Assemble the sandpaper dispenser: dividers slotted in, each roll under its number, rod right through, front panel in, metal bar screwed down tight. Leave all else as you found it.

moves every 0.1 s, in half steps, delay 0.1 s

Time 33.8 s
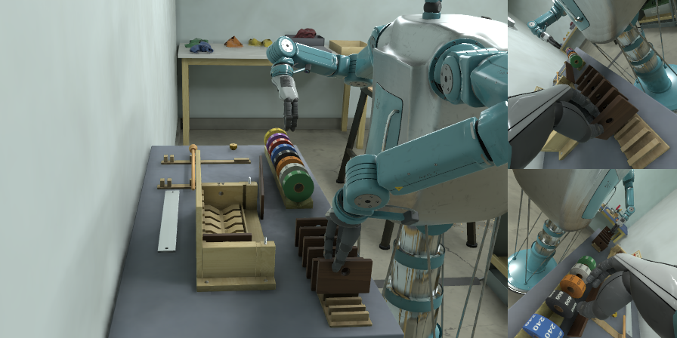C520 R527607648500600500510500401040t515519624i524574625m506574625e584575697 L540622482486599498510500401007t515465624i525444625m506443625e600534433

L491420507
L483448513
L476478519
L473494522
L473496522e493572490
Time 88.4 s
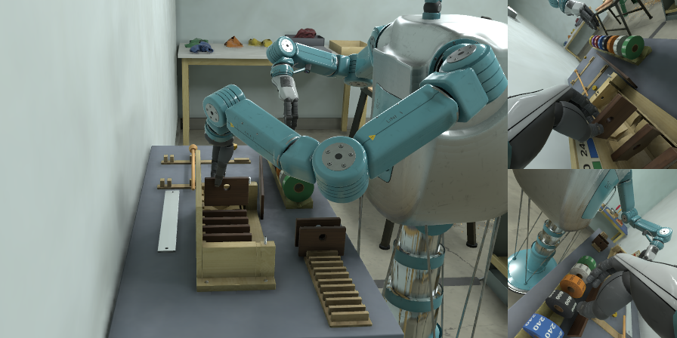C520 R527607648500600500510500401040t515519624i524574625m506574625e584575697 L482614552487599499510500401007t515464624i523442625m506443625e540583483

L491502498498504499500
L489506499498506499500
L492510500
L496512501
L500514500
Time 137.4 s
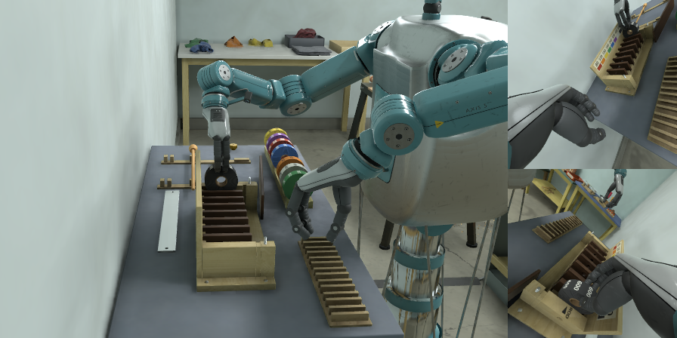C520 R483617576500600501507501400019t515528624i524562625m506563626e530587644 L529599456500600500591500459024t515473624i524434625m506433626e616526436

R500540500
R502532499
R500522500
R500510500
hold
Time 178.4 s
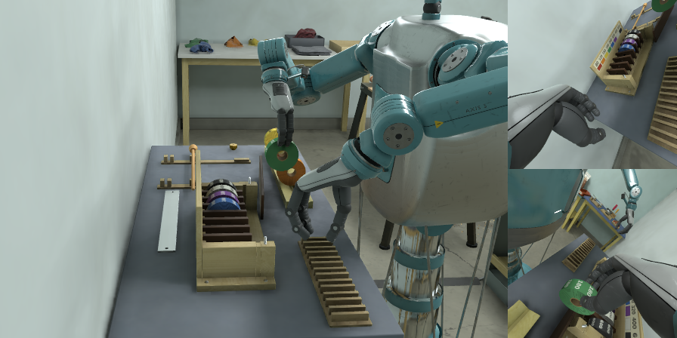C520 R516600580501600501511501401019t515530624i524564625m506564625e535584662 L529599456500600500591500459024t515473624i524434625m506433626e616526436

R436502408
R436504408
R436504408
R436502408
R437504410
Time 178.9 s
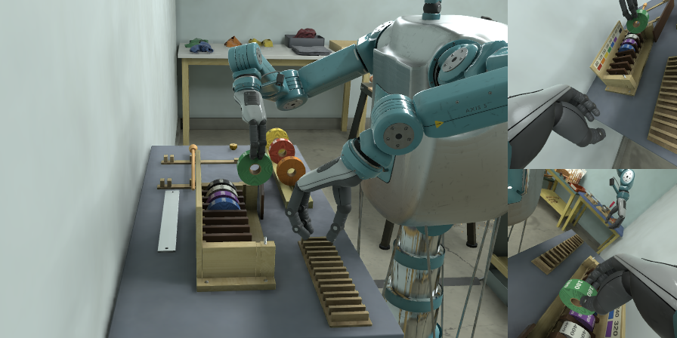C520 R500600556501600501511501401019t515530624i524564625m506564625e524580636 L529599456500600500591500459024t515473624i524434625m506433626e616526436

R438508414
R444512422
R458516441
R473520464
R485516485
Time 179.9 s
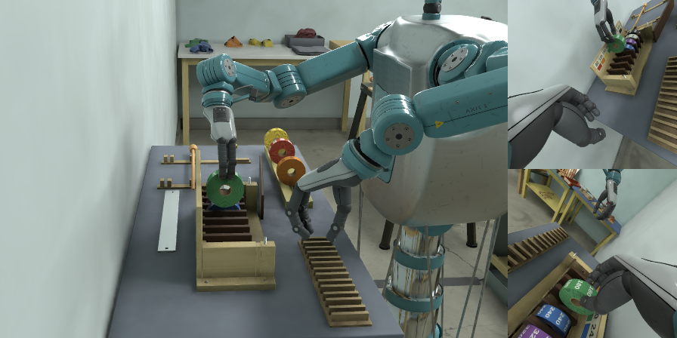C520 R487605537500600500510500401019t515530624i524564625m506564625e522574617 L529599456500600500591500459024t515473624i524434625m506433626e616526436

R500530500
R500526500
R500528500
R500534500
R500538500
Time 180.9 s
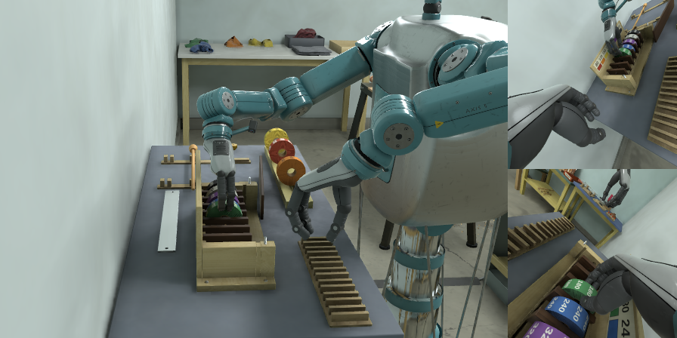C520 R487624537500600499510499401019t515530624i524564625m506564625e526582617 L529599456500600500591500459024t515473624i524434625m506433626e616526436

R500510500
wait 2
Rt500507498i499496499m500497499
R499500498t499500500i500499500m500499500
R501498498t500499500i500501500m500501500
R501494498t500499500i500502500m500502500
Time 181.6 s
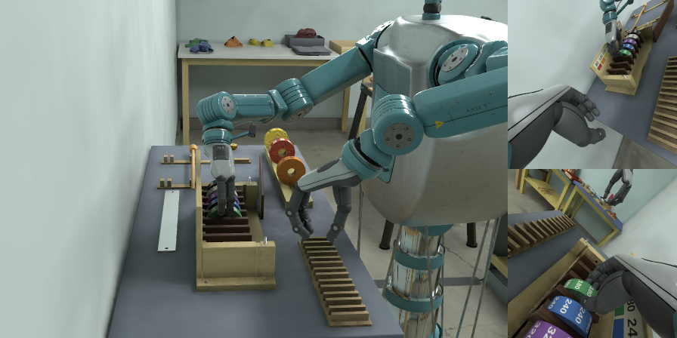C520 R487625537500600499510499401021t515528624i524565625m506565625e526583616 L529599456500600500591500459024t515473624i524434625m506433626e616526436

R499496498t500499500i500503500m500503500
Rt500498500i500503500m500503500
Rt500493500i500505500m500505500
hold
Rt501495500i500503500
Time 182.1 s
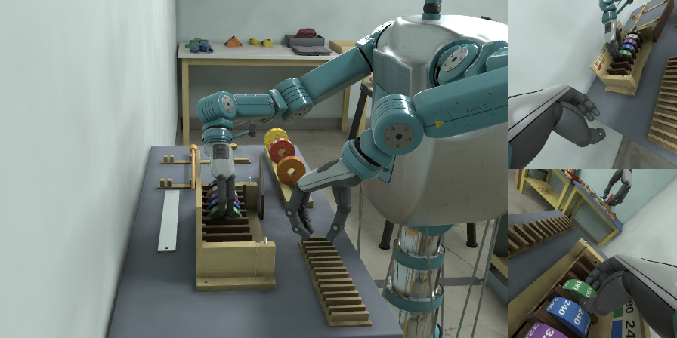C520 R487624537500600499510499401030t515525624i524570625m507570625e526582616 L529599456500600500591500459024t515473624i524434625m506433626e616526436

hold
Rt501497500
R501490502
R501470502t500496500
R502452516
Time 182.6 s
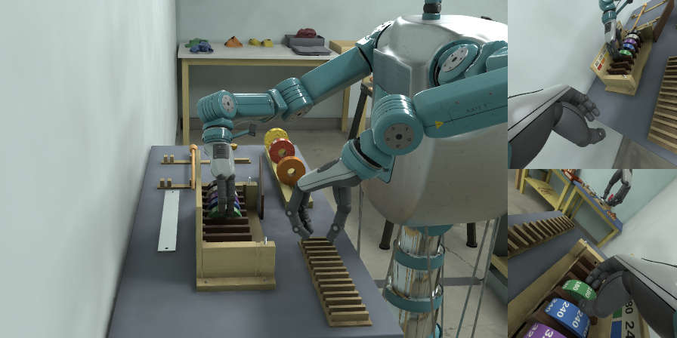C520 R487623537500600499510499401035t515522624i524572626m507572625e525582616 L529599456500600500591500459024t515473624i524434625m506433626e616526436

R508444543t500499500
R515454573t500501500
R521478596
R523496608
R524502612
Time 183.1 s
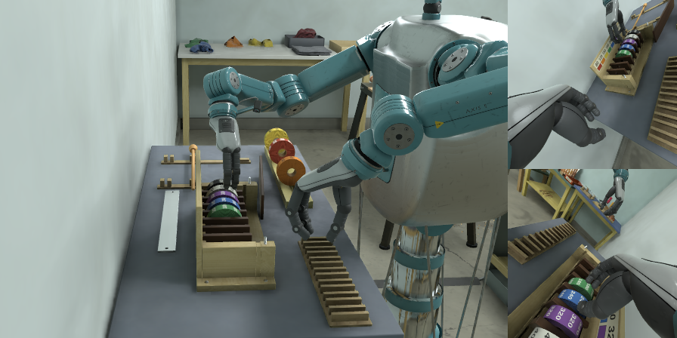C520 R490613554499600498510499401036t515521624i524572626m507572625e526584636 L529599456500600500591500459024t515473624i524434625m506433626e616526436

R524500612e529508600
R524500612e534502598
R522502612
R524502612
R523500610
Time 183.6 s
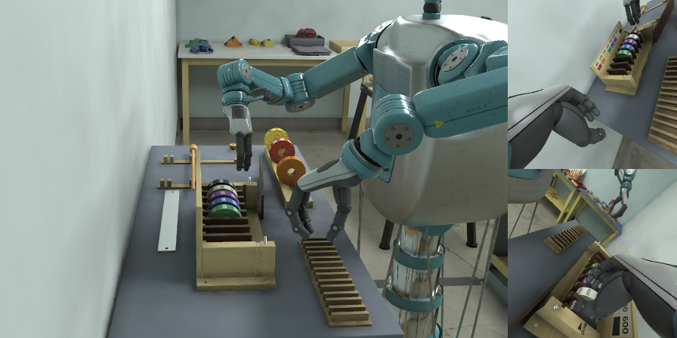C520 R496613583499600498510498401036t515521624i524572626m507572625e536585662 L529599456500600500591500459024t515473624i524434625m506433626e616526436

R523500610
R521502610
R521502610
R523500610
R524500612
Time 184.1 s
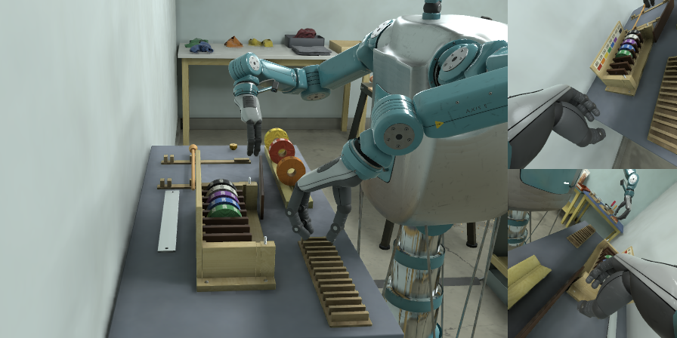C520 R502613613499600498510498401035t515521624i524572626m507572625e552580683 L529599456500600500591500459024t515473624i524434625m506433626e616526436

R523500610
R521500610
R521500610
R524500612
R523500610504500499500
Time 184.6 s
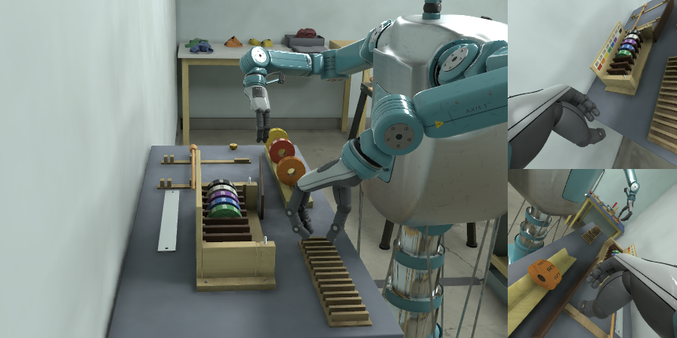C520 R508613642499600498510498401035t515521624i524572626m507572625e568567697 L529599456500600500591500459024t515473624i524434625m506433626e616526436

R523500610
R523500610
R522500612
R521502610
R523500610
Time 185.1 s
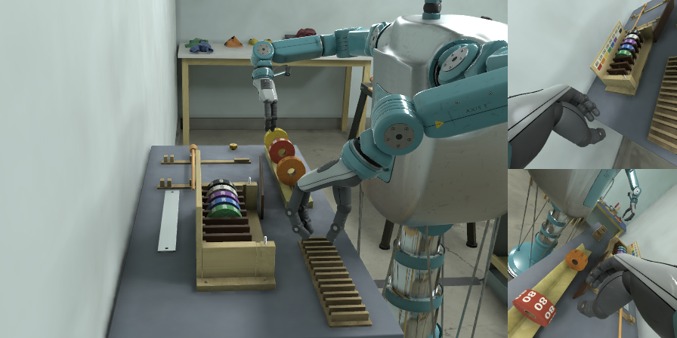C520 R514613672500600499510499400035t515521624i524572626m507572625e577549702 L529599456500600500591500459024t515473624i524434625m506433626e616526436

R523500610
R524500612
R524510605
R521524594
R513536567
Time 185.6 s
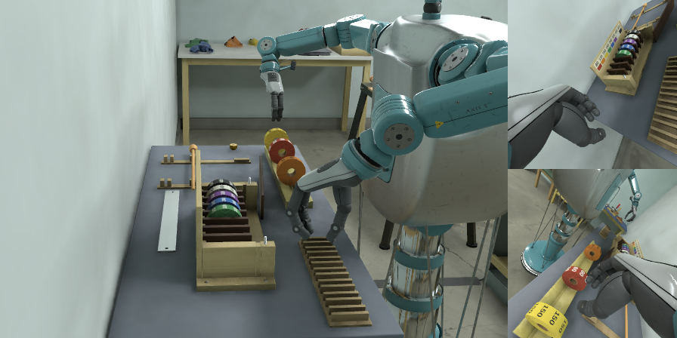C520 R520614701499600499510499400035t515521624i524572626m507572625e577550702 L529599456500600500591500459024t515473624i524434625m506433626e616526436

R507542533
R503534510
R500518500
hold
hold
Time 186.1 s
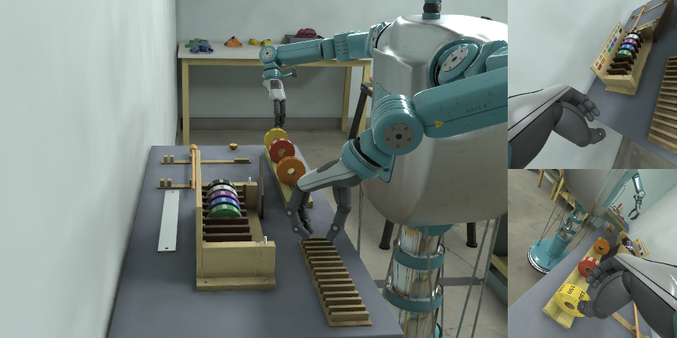C520 R522621708500600500510500400035t515521624i524572626m507572625e575557701 L529599456500600500591500459024t515473624i524434625m506433626e616526436

R501514502
R503528503e493512498
R501532502500498500500e492518494
R501526502e493516496
R500516500
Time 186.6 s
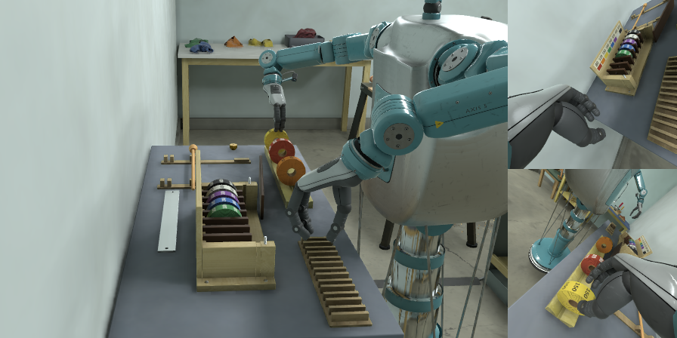C520 R522626708500600500511500401035t515521624i524572626m507572625e574560700 L529599456500600500591500459024t515473624i524434625m506433626e616526436

hold
hold
hold
Rt500505500i500495500m500495500
hold
Ri500494500m500495500
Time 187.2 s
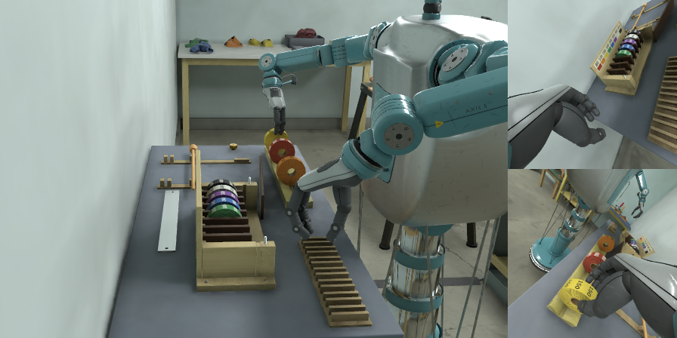C520 R522628708500600500511500401029t515524624i524568626m507568625e574561700 L529599456500600500591500459024t515473624i524434625m506433626e616526436

Rt500504500i500494500m500495500
Ri500494500m500495500
Rt500504500i500494500m500495500
Rt500501500i500498500m500499500
Rt500506499i499497499m500498499
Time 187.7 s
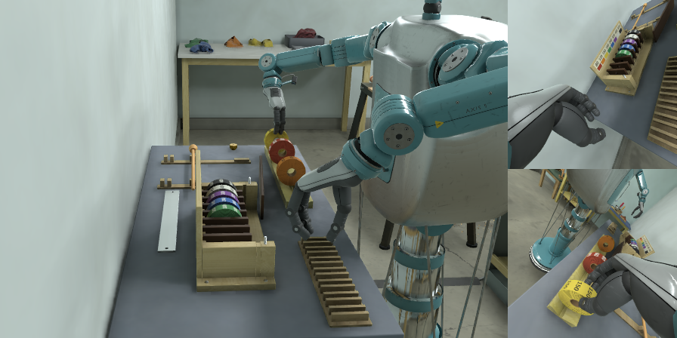C520 R522628708500600500511500401021t515527625i524563626m507563626e574561700 L529599456500600500591500459024t515473624i524434625m506433626e616526436

Rt501512497i499495498m500496498
Rt501515496i499493497m499494497
hold
Rt501515496i499492498m499493497
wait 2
R500486500
R500468500
R500444500
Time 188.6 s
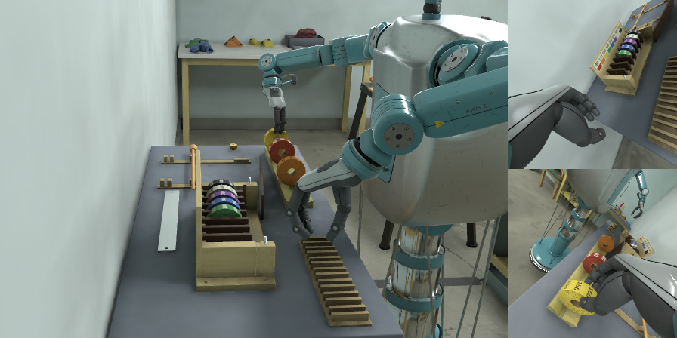C520 R522626708500600500511500401019t515528624i524562626m506563625e574559701 L529599456500600500591500459024t515473624i524434625m506433626e616526436

R500426500
R500414500
R500412494
R494422473
R489438447
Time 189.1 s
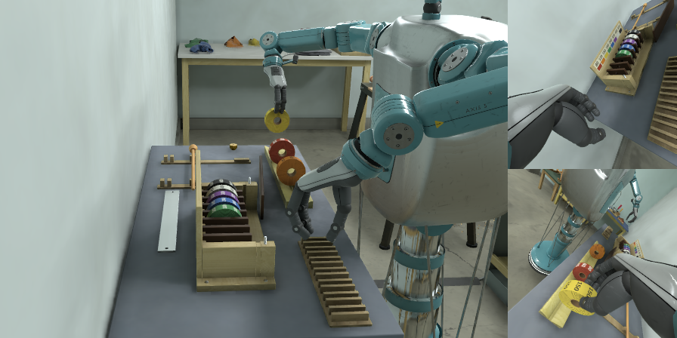C520 R522606707500600500511500401019t515528624i524562626m506563625e578544702 L529599456500600500591500459024t515473624i524434625m506433626e616526436

R486464421
R482488401
R480500393
R479502392
R477502392
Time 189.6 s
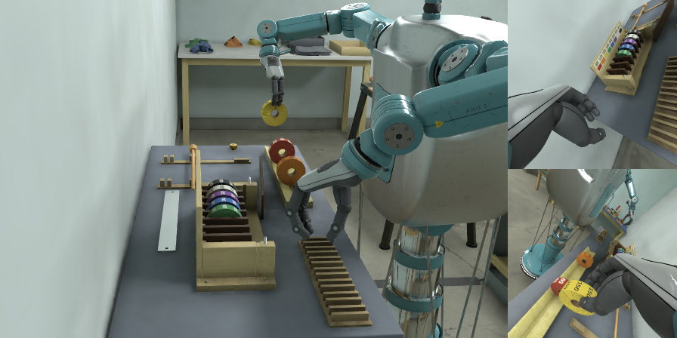C520 R518599684500600501511501401019t515528624i524562626m506563625e579538702 L529599456500600500591500459024t515473624i524434625m506433626e616526436

R477500390
R477500392
R477500392
R479500392t502515496i498491497m500493498
R479500392
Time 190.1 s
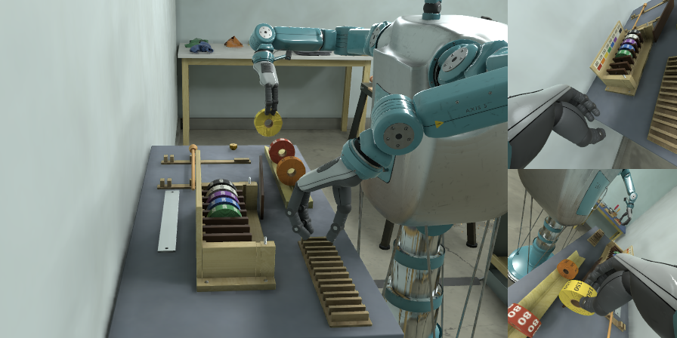C520 R512600655500600500511500401019t515528624i524562626m506563625e571560699 L529599456500600500591500459024t515473624i524434625m506433626e616526436

R479502392
R480502393
R480500393
R479500392
R479500392
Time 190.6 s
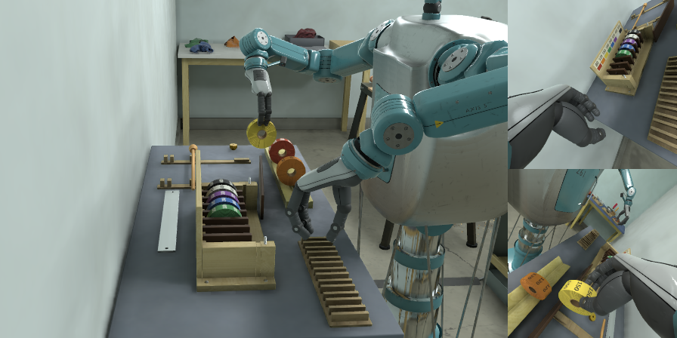C520 R507600626500600500511500401019t515528624i524562626m506562625e553575686 L529599456500600500591500459024t515473624i524434625m506433626e616526436

R480500393
R480500393
R480500393
R480500393
R480500393
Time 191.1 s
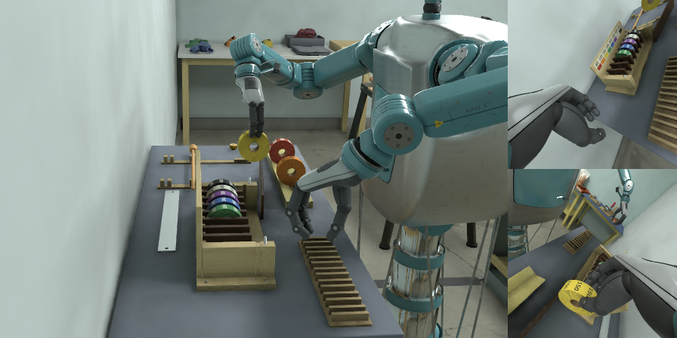C520 R501600598500600500511500401019t515528624i524562626m506562625e537581667 L529599456500600500591500459024t515473624i524434625m506433626e616526436

R479500392
R479500392
R480500393
R480500393
R480500393
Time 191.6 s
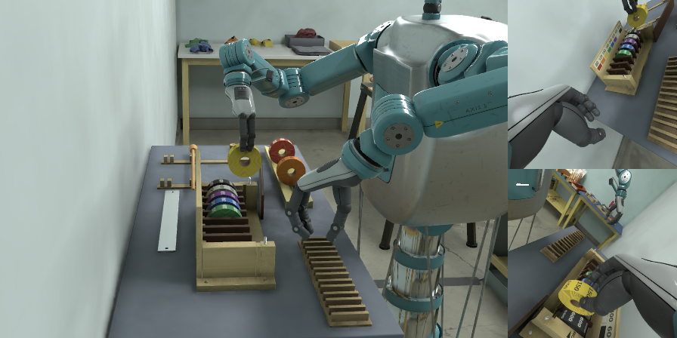C520 R496600569500600500511500401019t515528624i524562626m506562625e526580643 L529599456500600500591500459024t515473624i524434625m506433626e616526436

R479500392
R479500392
R480502393
R480506402
R482512409e496464422
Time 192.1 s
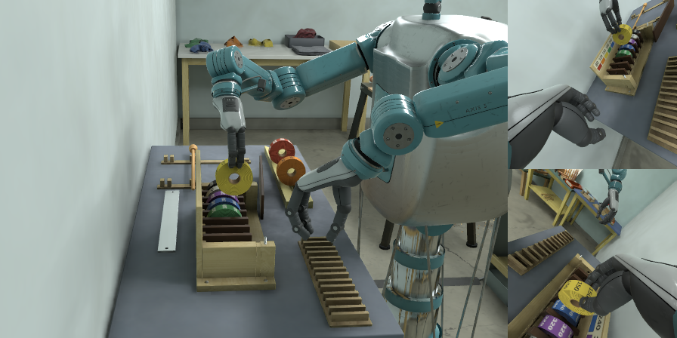C520 R491601540500600501511500401019t515528624i524562626m506562625e521574618 L529599456500600500591500459024t515473624i524434625m506433626e616526436

R487516433e497464447
R490516459e497474470
R493510483498502501500e499488488
hold
hold
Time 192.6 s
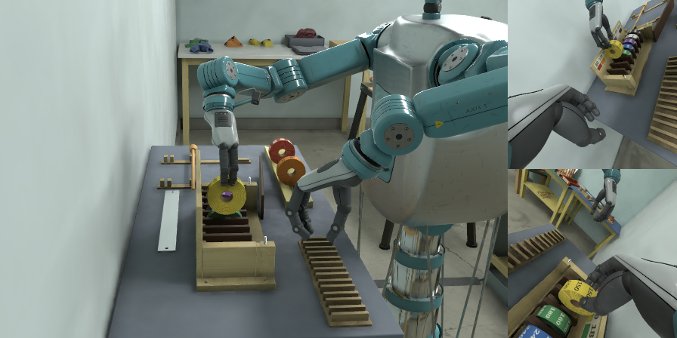C520 R488604527500600500510500401019t515528624i524562626m506562625e521568609 L529599456500600500591500459024t515473624i524434625m506433626e616526436

R500500500
hold
R499506498
R499518498500502500500e497496503
R499526498e495496505
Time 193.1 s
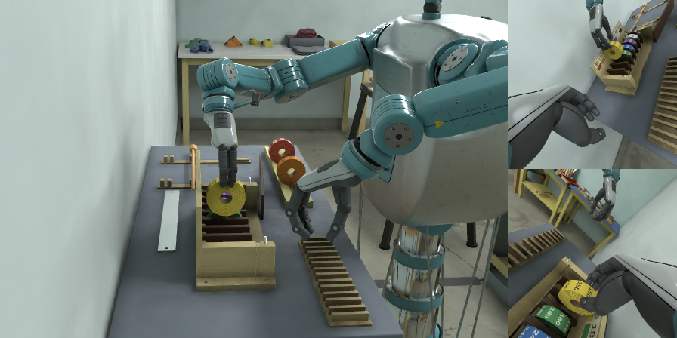C520 R488606527500600500510500400019t515528624i524562626m506562625e521568609 L529599456500600500591500459024t515473624i524434625m506433626e616526436

R499526498e497498505
R499528498e499502502
R500532500e499500502
R501536502e499500502
R500540500e501502502
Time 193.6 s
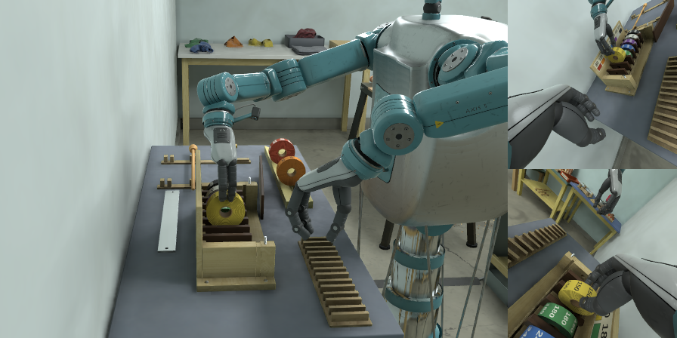C520 R488614527500600500509500400019t515528624i524562626m506562625e521568611 L529599456500600500591500459024t515473624i524434625m506433626e616526436

R500542500e502504499
R500542500e501502498
R502536499e501502498
R500526500e501502496
R500514500e499500498
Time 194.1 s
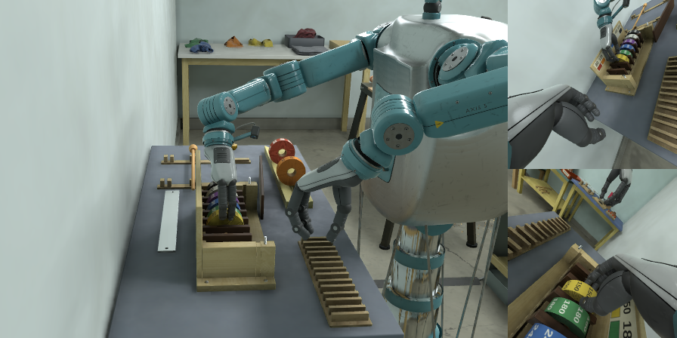C520 R488624527500600500509500400019t515528624i524562626m506562625e521569610 L529599456500600500591500459024t515473624i524434625m506433626e616526436

R500506500
hold
hold
R500500500t501508498i499496499m500497499
R499500498502502499500t499500500i500499500m500499500
R499496498t500499500i500501500m500501500e497488497
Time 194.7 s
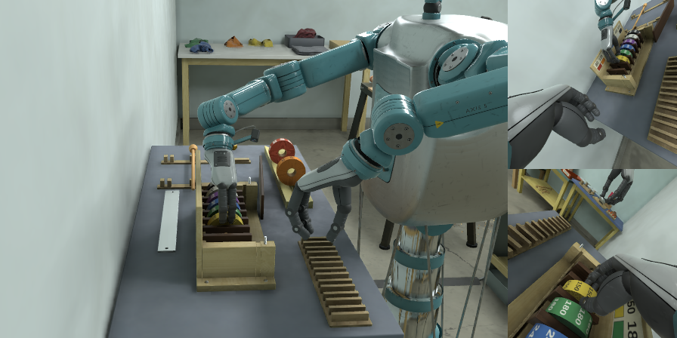C520 R488625527500600500509500400021t515527624i524562626m506563626e521569610 L529599456500600500591500459024t515473624i524434625m506433626e616526436

R501494496t500499500i500502500m500502500e496484499
Rt500499500i500503500m500503500
Rt500498500i500503500m500503500
Rt500493500i500508500m500508500
Rt500494500
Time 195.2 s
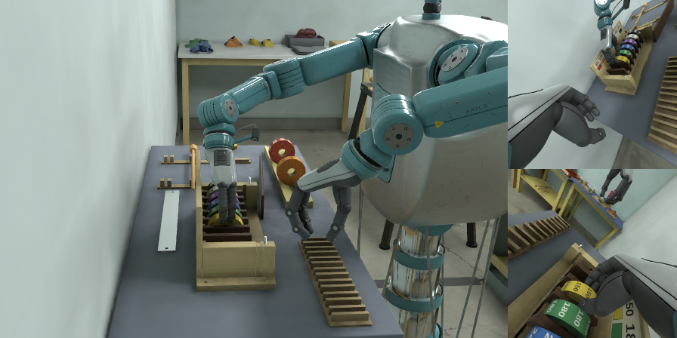C520 R488624526500600501508501400029t515524625i524567626m506567626e520567609 L529599456500600500591500459024t515473624i524434625m506433626e616526436

Rt500496500
hold
hold
R499480502
R502458506
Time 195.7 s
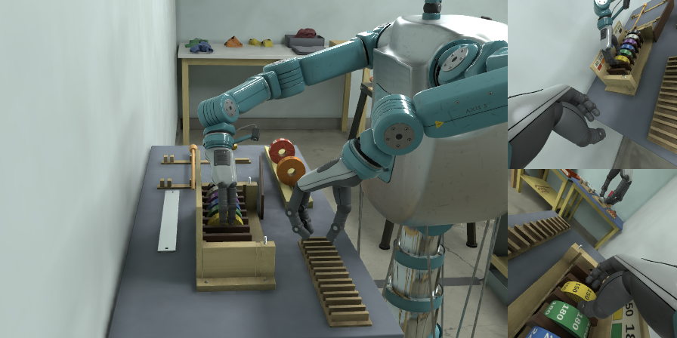C520 R488623526500600501509501400037t515520624i524572626m506573626e520566610 L529599456500600500591500459024t515473624i524434625m506433626e616526436

R511446530
R523450558499498502500t500501500
R532468584t500502500e486484610
R539488599e497490620
R542498604500500500500
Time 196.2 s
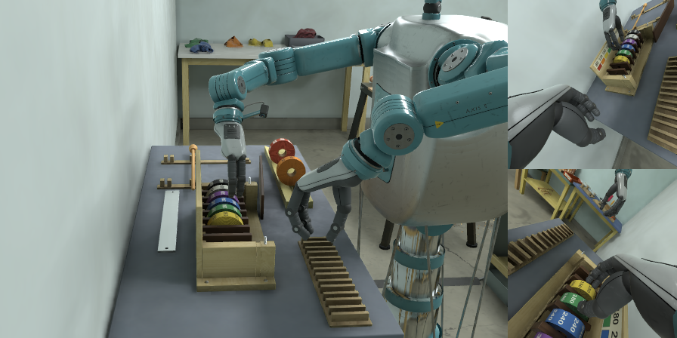C520 R494613543498600500509500400036t515521625i524572626m506573626e517561632 L529599456500600500591500459024t515473624i524434625m506433626e616526436

R543502606
R544502608500500500500
R541502607501498502500
R541502607
R541502607e551486600
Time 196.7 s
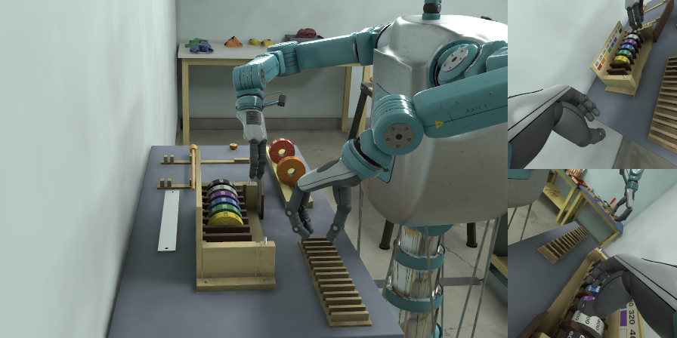C520 R505613571496600500510500400036t515522625i524572626m506573626e525562662 L529599456500600500591500459024t515473624i524434625m506433626e616526436

R541502607500500500500
R543500606
R543502606
R540500605501498502500
R541500607
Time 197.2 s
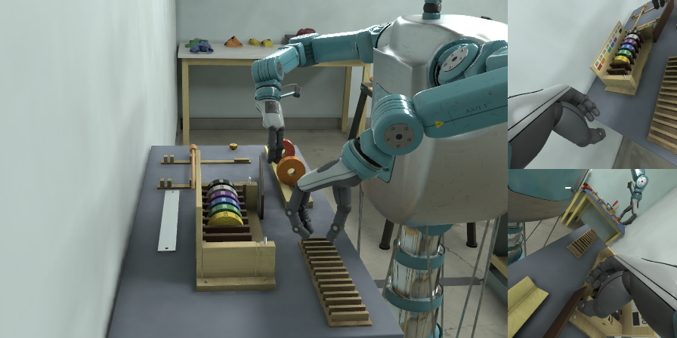C520 R516613599495600499510500400036t515522625i524572626m506573626e545558687 L529599456500600500591500459024t515473624i524434625m506433626e616526436

R541502607
R540502605500500500500
R540504603501500502500
R538516595
R531528580
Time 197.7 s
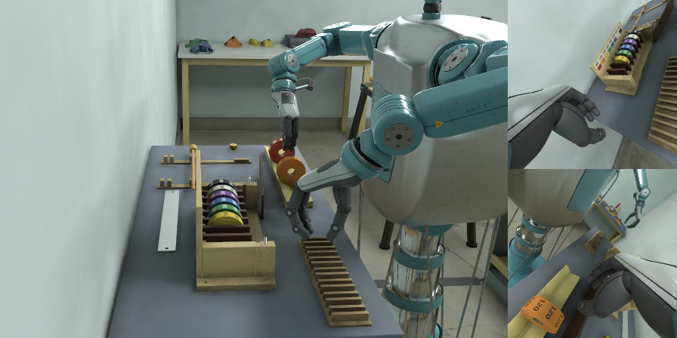C520 R527614626493600499510500401036t515522625i524572626m506573626e572550701 L529599456500600500591500459024t515473624i524434625m506433626e616526436

R519538551
R508538521
R502524506
hold
hold
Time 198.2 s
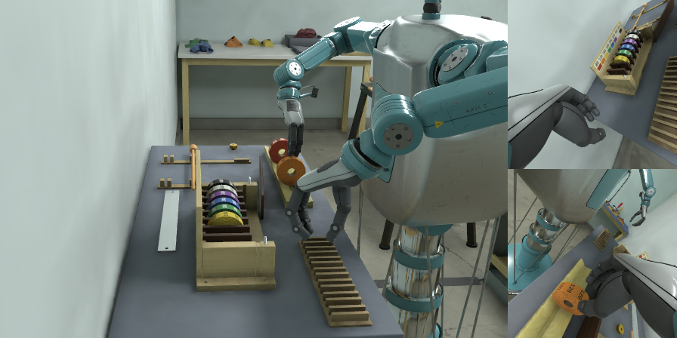C520 R530621633493600499510500401036t515522625i524572626m506573626e576549702 L529599456500600500591500459024t515473624i524434625m506433626e616526436

R499500498
hold
R500508500
R502522501
R502530501
R500530500
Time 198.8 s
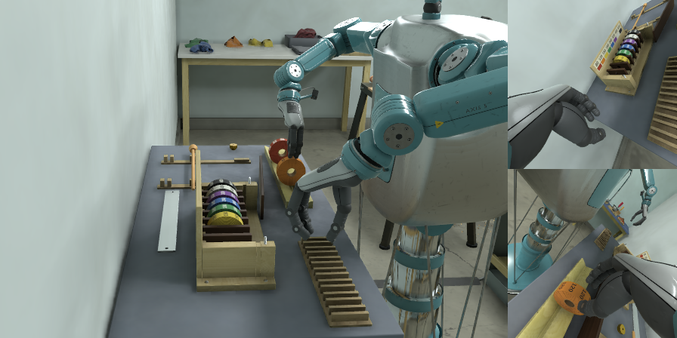C520 R530624633494600499510500401036t515522625i524572626m506573626e575550702 L529599456500600500591500459024t515473624i524434625m506433626e616526436

R500522500
hold
hold
hold
Rt500505500i500493500m500494500
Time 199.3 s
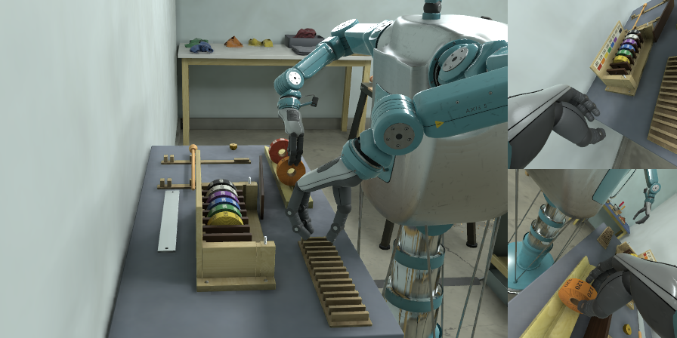C520 R530628633493600499510500401036t515522625i524572626m506573626e575551702 L529599456500600500591500459024t515473624i524434625m506433626e616526436

hold
Rt500505500i500493500m500494500
Rt500505500i500493500m500494500
Rt500505500i500493500m500494500
Rt500500499i500498499m500494499
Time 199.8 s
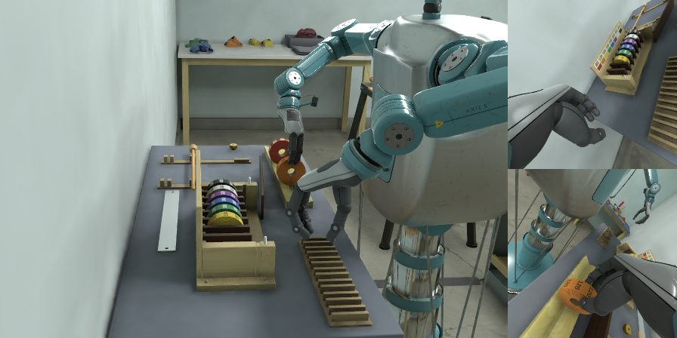C520 R530628633493600499510500401021t515527625i524563626m506564626e575551702 L529599456500600500591500459024t515473624i524434625m506433626e616526436

Rt500504499i499496499m500498499
Rt501510497i499494498m500497498
Rt502517496i499492498m500495498
Rt502517495i499492497m499494497
Ri498491497m499493497
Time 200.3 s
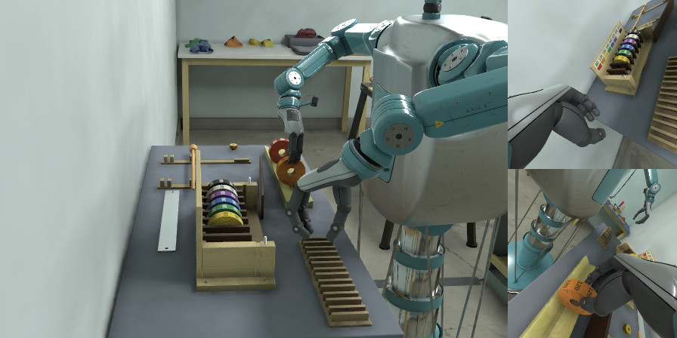C520 R530628633493600499510500401019t515528624i524562626m507563626e575551702 L529599456500600500591500459024t515473624i524434625m506433626e616526436

Rt501516496
Rt501515496
hold
hold
R498486501
